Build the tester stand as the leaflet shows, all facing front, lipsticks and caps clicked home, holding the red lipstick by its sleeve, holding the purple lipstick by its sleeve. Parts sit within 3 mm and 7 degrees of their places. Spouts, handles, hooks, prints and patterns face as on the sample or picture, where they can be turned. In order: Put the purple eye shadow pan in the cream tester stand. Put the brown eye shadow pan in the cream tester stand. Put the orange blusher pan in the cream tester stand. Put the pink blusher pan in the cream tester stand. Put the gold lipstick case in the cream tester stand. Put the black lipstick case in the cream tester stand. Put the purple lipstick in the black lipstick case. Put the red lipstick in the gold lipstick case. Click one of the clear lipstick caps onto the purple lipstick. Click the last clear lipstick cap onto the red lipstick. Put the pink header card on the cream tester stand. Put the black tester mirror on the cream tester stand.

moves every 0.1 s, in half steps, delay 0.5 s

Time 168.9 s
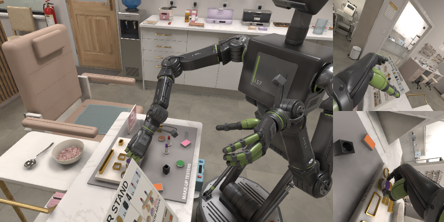C533 R470667410448585505482495402018t515525624i515570625m506545563r490543556l478541551e513601503 L539588354404529502508517598096t515512623i521394624m504394625r487393622l472396602e626644369

Rt500498500i500503500
Rt500496500i500505500m500501499
hold
Ri500502500
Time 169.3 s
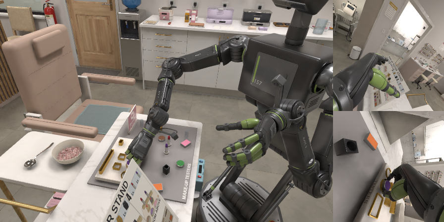C533 R470669409447585505483495402019t515523624i515570625m506544565r490542558l479541553e513603502 L539588354404529502508517598096t515512623i521394624m504394625r487393622l472396602e626644369

Rt500498500m500499502r500500502l500500501
Ri500499500
hold
Rt501499500
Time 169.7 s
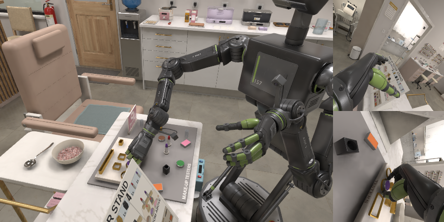C533 R470669410447585505482495402024t514521624i515574626m506545563r490542556l478541551e513603502 L539588354404529502508517598096t515512623i521394624m504394625r487393622l472396602e626644369

Rl501499501
Rt501499500
R502494501
R502484501
R503472502t500497500i500503500m500500503r500499501l500500502
R508460506500502500500m500499506r500500503
R514456515t500498500m500500506r500501504
R529472542498510499500m500500505r500500504l500500502
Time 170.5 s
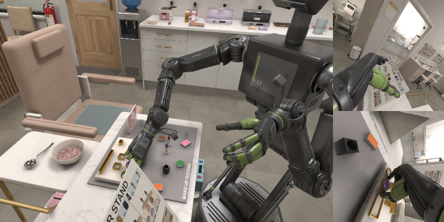C533 R470669410447585505482495402025t515519624i515575625m506544565r490542558l478541553e513603502 L539588354404529502508517598096t515512623i521394624m504394625r487393622l472396602e626644369

R546496566500516497500m500500503r500500502
R556510580500518497500m500500502r500500502l500500502e518506566
R557510583498520499500r500500502e520504565
R555512582500520497500m500500501l501500502e523504562
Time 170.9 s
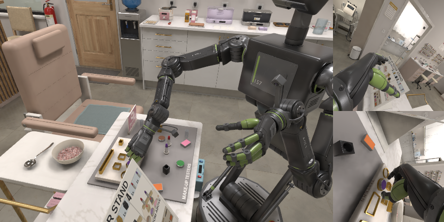C533 R471664410447585505482495402028t515517624i515577626m506544568r490542560l478540554e513601504 L539588354404529502508517598096t515512623i521394624m504394625r487393622l472396602e626644369

R556512580500518497500r500499501e525502562
R556512580500518497500e527500560
R556512580500518497500l500499501e527496555
R551510574500518497500r500499501
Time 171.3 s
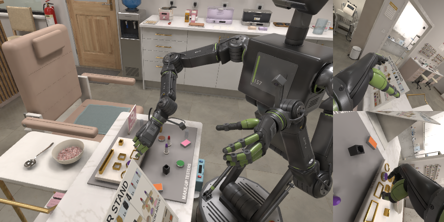C533 R479662423449586510472495404029t515516624i515578625m506544573r490542563l478540556e515601516 L539588354404529502508517598096t515512623i521394624m504394625r487393622l472396602e626644369

R543506564500516497500
R533506547501512498500
R523504530500506500500
R512502514
